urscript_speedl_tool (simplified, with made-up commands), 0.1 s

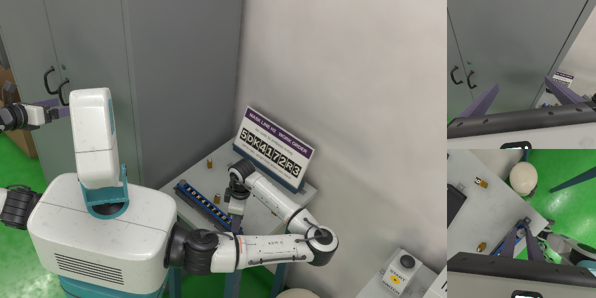R 109 1338 960, 0 100 0, -21 0 -98, 25. L -404 1001 1134, 57 37 73, 81 -34 -47, 128. Base. Camera 1405, 4 72 70, 100 -5 0

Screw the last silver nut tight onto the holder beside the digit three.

right: speedl(in_tool([0.000, 0.000, 0.000, 0.00, 0.00, 1.05]), a=5)
right: rq_move(176)
left: speedl(in_tool([0.000, 0.000, 0.000, 0.00, 0.00, 0.00]), a=5)
left: rq_move(0)
set_base([0.000, 0.000, 0.00])
